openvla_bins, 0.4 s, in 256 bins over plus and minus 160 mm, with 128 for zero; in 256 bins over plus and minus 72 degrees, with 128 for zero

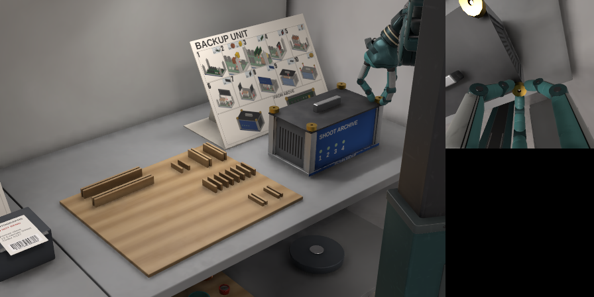R 410 -132 1706, 1 89 45, 96 11 -24, 20, tips 0 -19 151, 15 9 150, -16 9 150. Base. Camera 816, -1 -89 -46

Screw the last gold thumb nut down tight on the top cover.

128 129 128 128 204 168 9 128 122 131 136 133 132 121 132 133 128 128 128
